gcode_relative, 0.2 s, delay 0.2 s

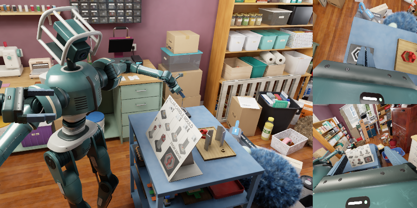R 312 -344 555, 60 78 -17, 76 -62 -17, 110. L 345 666 155, 44 47 -77, 72 -69 0, 3. Base. Camera 895 -743 927, -41 77 -49, 87 49 4

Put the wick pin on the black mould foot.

T2 G91 G1 X0.2 Y-0.7 Z-5.4 A0.0 B0.0 C0.0 S0.0
